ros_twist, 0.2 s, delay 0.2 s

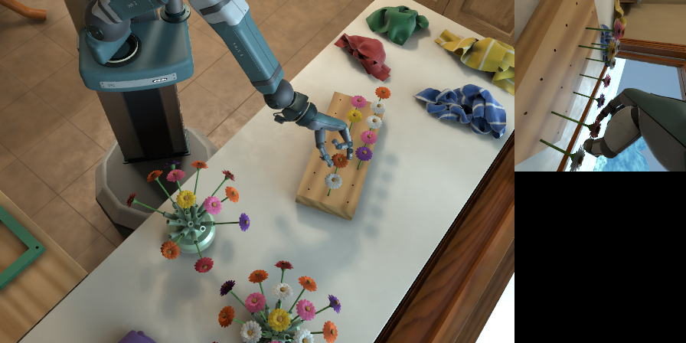R 466 546 153, 80 18 -57, -22 97 0, 25, tips 15 18 124, 15 72 125, 6 44 72. Base. Camera 1047 192 1177, -49 11 -87, 18 98 3

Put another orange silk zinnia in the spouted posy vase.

twist: {linear: {x: 0.045, y: -0.120, z: 0.104}, angular: {x: -0.31, y: 0.16, z: -0.11}}
gripper: {position: 0.009}
thumb: {thumb_x: 0.000, thumb_y: 0.000, thumb_z: 0.000}
index: {index_x: 0.000, index_y: 0.000, index_z: 0.000}
middle: {middle_x: 0.000, middle_y: 0.000, middle_z: -0.008}
cmd_vel: {linear: {x: 0.000, y: 0.000}, angular: {z: 0.00}}
